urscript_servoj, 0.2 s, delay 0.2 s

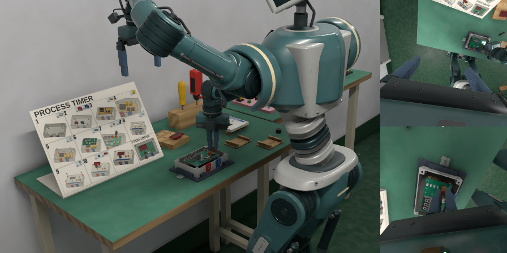R joints 61 12 -86 100 61 -93 147, 352 28 71, 0 0 -100, -87 -50 -1, 11. L joints 1 121 25 113 129 -98 33, 321 344 438, 0 0 -100, 0 -100 0, 110. Torso joints 449. Base. Camera -752 1198 818, 67 -64 -38, -71 -71 -4
servoj([1.0561, 0.2027, -1.5024, 1.7535, 1.0641, -1.6156, 2.5714]) # right
rq_move(230) # right
servoj([0.0223, 2.1111, 0.4279, 1.9747, 2.2489, -1.7149, 0.5697]) # left
rq_move(0) # left
set_torso([0.449])
set_base([0.000, 0.000, 0.0000])

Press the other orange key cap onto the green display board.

servoj([1.0549, 0.1992, -1.5093, 1.7471, 1.0585, -1.6186, 2.5721]) # right
rq_move(255) # right
set_base([0.000, 0.000, 0.0001])
